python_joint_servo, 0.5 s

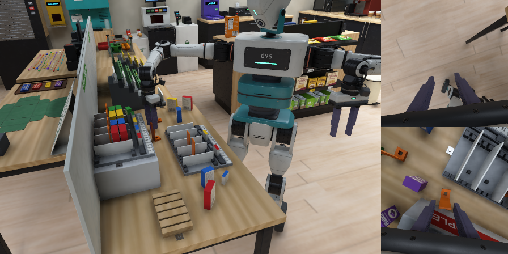R joints 98 79 -105 96 -89 83 47, 416 -478 94, -1 0 -100, 51 86 0, 48. L joints 96 83 -88 133 92 -95 79, 331 342 163, 6 4 -100, 50 -86 0, 54. Torso joints 399. Base. Camera 1387 147 706, -80 -35 -49, -38 92 -3
right.servo_j([1.714, 1.383, -1.831, 1.670, -1.552, 1.456, 0.818])
right.gripper.move(0.048)
left.servo_j([1.676, 1.454, -1.532, 2.314, 1.604, -1.654, 1.384])
left.gripper.move(0.054)
torso.move(0.399)
base.move(0.000, 0.000, 0.000)

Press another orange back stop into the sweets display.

right.servo_j([1.713, 1.375, -1.893, 1.672, -1.566, 1.388, 0.829])
right.gripper.move(0.008)
left.servo_j([1.674, 1.454, -1.533, 2.314, 1.602, -1.651, 1.384])
torso.move(0.400)
